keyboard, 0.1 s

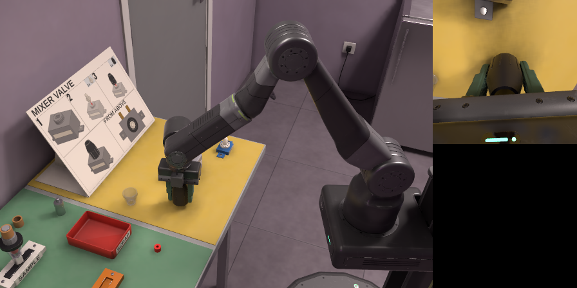R -81 933 931, 0 100 0, 99 0 -14, 46. Camera 965, 1 62 78, 100 -2 0

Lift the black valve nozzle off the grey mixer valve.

> f4 w1 x10
